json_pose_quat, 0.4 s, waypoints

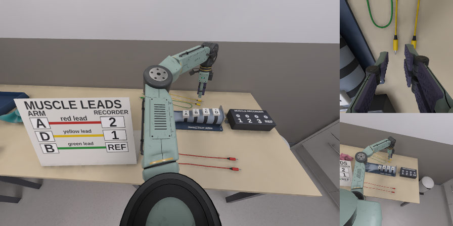R 820 -186 91, -11 -1 -99, 93 -34 -10, 26. Base. Camera 236 1 532, 68 1 -73, 1 -100 0
{"arm": {"position": [0.820, -0.186, 0.091], "rotation": [0.029, -0.818, -0.573, 0.049], "gripper": 0.026}, "base": [0.000, 0.000, 0.000]}

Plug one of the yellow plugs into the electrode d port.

{"arm": {"position": [0.816, -0.176, 0.027], "rotation": [0.033, -0.826, -0.561, 0.046], "gripper": 0.020}}
